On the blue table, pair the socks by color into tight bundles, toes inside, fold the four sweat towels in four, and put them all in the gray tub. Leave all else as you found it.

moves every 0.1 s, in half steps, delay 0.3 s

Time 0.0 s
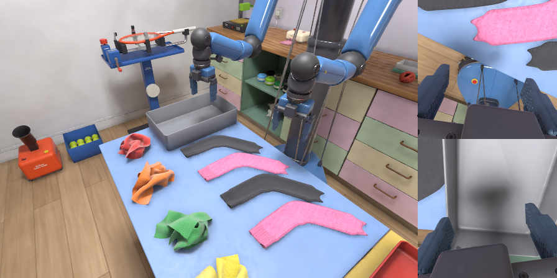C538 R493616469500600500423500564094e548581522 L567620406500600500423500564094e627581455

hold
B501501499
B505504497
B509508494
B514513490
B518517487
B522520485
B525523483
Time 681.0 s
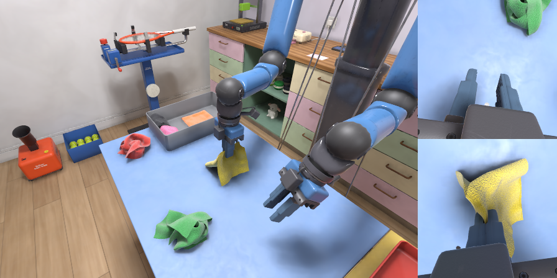C538 R514627394500600497451502587003e559579461 L535621330446583489479500598028e627583388

R492458514492514500500
R489462517493518502500
R485466522493520502500
R482468524493522502500
R481470529494526503500
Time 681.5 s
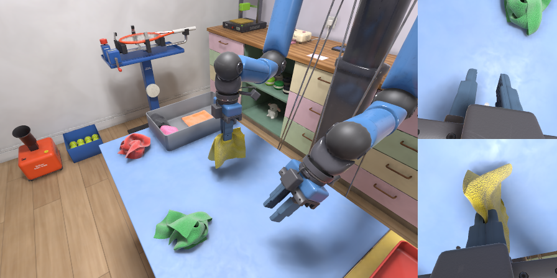C538 R512613398498599490463509592003e559580465 L535621330446583489479500598028e627583388

R477472533494530503500
R474472536493530502500
R472474537492530503500
R471478539492532503500
R470480540492534503500
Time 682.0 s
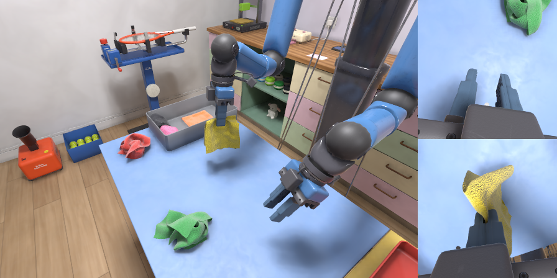C538 R505605407492598484487515598003e560581469 L535621330446583489479500598028e627583388

R470482543493534504500
R470484543493532504500
R470488543493530502500
R468492544494530500500
R467494546494532500500
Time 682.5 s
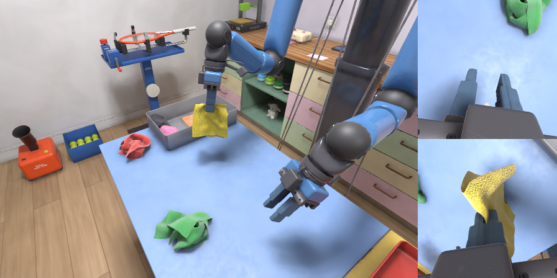C538 R498600417484597480515522596003e561582474 L535621330446583489479500598028e627583388

R466494547493534499500
R464494552491534497500
R461494554494534497500
R461496557494534497500
R460496556494532497500
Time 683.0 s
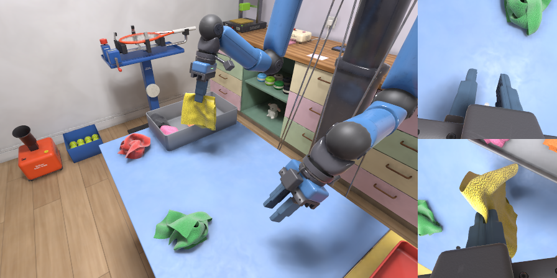C538 R487598432479595479546529584003e560582477 L535621330446583489479500598028e627583388

R461496554494532497500
R463496553494530497500
R463498550494526500500
R467498546496520501500
R471502542496514501500
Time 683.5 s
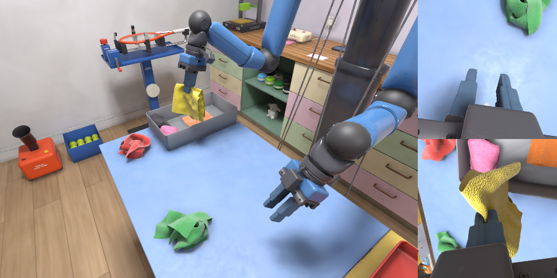C538 R477597446476595481568531566003e556582479 L535621330446583489479500598028e627583388

R474514539497508503500
R472528537497504506500
R475542534497504506500
R478548529496504504500
R485546522496502507500
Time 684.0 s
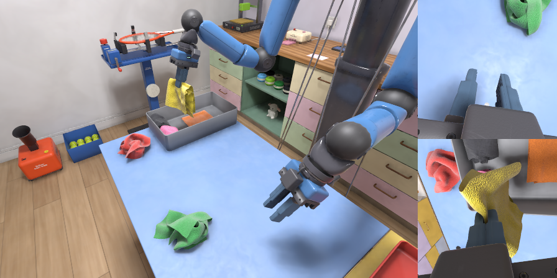C538 R468600459471594480576535554003e555582482 L535621330446583489479500598028e627583388

R490542513495502509500
R497536506492502511500
R501532501489502517500
R503530500489502520500
R501528501488500519500
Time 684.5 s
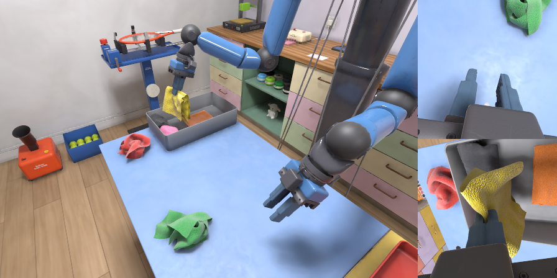C538 R464611464465591476575542551003e561583484 L535621330446583489479500598028e627583388

R501524501488500519500
R500518500490500516500
R500510500
hold
hold
